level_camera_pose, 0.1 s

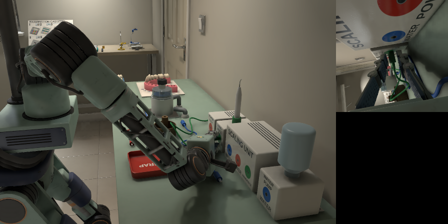R 141 407 828, 36 17 92, 6 98 -21, 25. Base. Camera 450, 0 35 94, 100 0 0
R535602457536517592506598479025 B500500500

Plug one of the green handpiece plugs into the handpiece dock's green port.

hold
